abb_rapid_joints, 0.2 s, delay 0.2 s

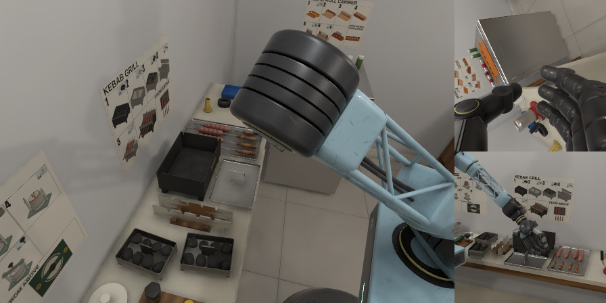R joints -37 51 -65 131 -26 14 -56, 501 -349 1030, -8 -78 -62, 33 56 -76, 23, tips 0 -24 176, 30 22 178, 0 22 178, -30 22 178. Torso joints 555. Base. Camera 350 505 1658, 31 -68 -66, -89 -45 4
MoveAbsJ [-36.7,51.5,-65.1,130.8,-26.2,14.0,-56.5], vmax, fine, tool0;
g_MoveTo 22.5;
Set_thumb [0.0,-24.1,175.9];
Set_index [30.3,21.7,178.4];
Set_middle [0.0,21.8,178.4];
Set_ring [-30.3,21.8,178.4];
Set_torso [555.2];
Set_base [0.0,0.0,0.0];

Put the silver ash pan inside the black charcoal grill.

MoveAbsJ [-30.0,42.8,-58.2,129.0,-20.9,18.9,-39.9], vmax, fine, tool0;
g_MoveTo 22.4;
Set_thumb [0.0,-24.0,175.9];
Set_index [30.3,22.2,177.9];
Set_middle [0.0,22.2,177.9];
Set_ring [-30.3,22.2,177.9];
Set_base [-0.2,0.0,0.0];
